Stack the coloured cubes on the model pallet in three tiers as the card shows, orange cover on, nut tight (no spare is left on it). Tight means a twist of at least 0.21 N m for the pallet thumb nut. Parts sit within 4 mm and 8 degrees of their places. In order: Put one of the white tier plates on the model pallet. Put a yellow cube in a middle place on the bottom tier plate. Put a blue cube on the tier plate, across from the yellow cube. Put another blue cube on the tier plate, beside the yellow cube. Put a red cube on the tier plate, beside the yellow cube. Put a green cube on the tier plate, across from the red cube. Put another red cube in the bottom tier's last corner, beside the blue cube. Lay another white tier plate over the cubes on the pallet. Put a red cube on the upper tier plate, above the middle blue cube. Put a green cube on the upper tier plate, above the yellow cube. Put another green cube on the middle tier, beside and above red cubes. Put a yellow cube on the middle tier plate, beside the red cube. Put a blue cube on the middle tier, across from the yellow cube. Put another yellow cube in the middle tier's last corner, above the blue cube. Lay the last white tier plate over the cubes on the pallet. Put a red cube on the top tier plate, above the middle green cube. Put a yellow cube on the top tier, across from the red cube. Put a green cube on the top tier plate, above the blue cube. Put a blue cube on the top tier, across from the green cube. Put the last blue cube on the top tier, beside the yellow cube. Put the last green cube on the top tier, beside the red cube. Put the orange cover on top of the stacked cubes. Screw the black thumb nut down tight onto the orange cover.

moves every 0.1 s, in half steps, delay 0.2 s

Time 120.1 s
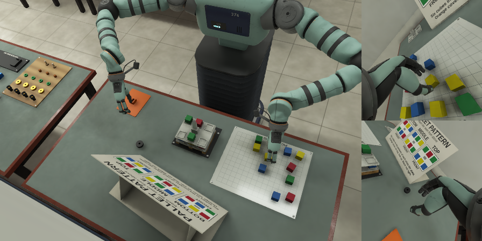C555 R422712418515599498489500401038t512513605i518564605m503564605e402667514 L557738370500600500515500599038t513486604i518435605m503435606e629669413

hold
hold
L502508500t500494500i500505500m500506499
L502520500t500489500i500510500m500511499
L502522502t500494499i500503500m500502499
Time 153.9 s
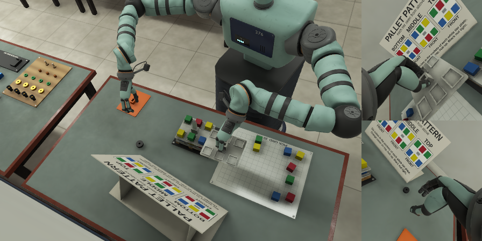C555 R427712419514599495467500406038t512513605i518564605m503564605e429666517 L513709370500600500554500584013t514473603i515447605m503448604e595663359

Lt501472486i500520491m501509496 B487449547
Lt503472487i496517492 B488456540
Lt506473488i495514494 B490466531
Lt508473488i495513494 B494479519
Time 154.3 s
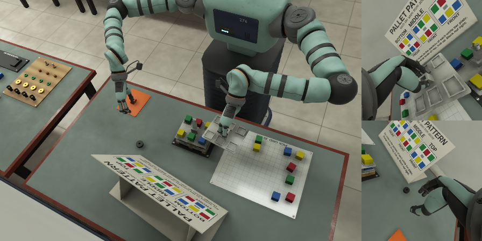C555 R423712418515599497482500402038t512513605i518564605m503564605e410667515 L516710383500600500540500592013t509473603i522450604m504446605e599663386

L508498497t509474489 B498491508
Lt509474489
Lt509474489
hold
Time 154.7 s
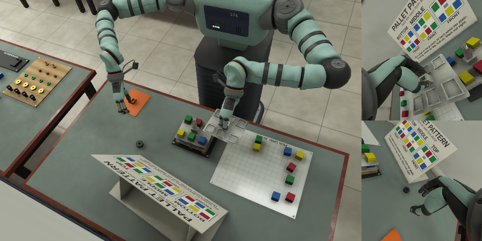C555 R421712418515599498488500401038t512513605i518564605m503564605e402667513 L516709389500600500534500594013t508473603i519449604m504446605e600663397

hold
L483486508500502500500i497517493m500509496
L467480509500504500500
L451474511500506500500
